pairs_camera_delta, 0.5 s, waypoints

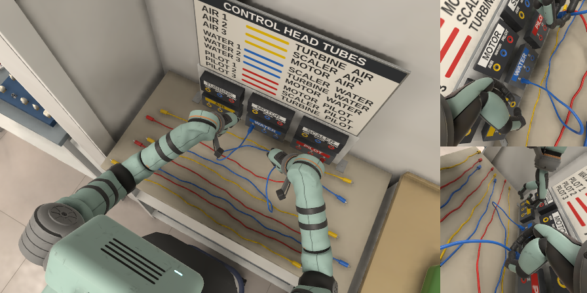R 170 57 1076, 14 33 93, -57 -74 35, 0, tips 14 32 90, 16 44 92, 6 38 53. L 20 -54 1119, -9 28 96, -77 60 -24, 8, tips 15 -25 90, 15 -54 92, 5 -37 62. Base. Camera 1130, -1 -39 -92

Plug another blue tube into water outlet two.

R: position x=-61 y=-43 z=+73 rotation rx=-0.4 ry=-9.7 rz=-16.5 grip=+1 thumb thumb_x=+4 thumb_y=+21 thumb_z=-14 index index_x=+5 index_y=-19 index_z=-16 middle middle_x=+0 middle_y=+0 middle_z=+0 | L: position x=+0 y=+0 z=+0 grip=-1 thumb thumb_x=+0 thumb_y=+0 thumb_z=+0 index index_x=+0 index_y=+0 index_z=-1 middle middle_x=+0 middle_y=+0 middle_z=+0 | base forward=+0 left=+0 turn_left=+0.0
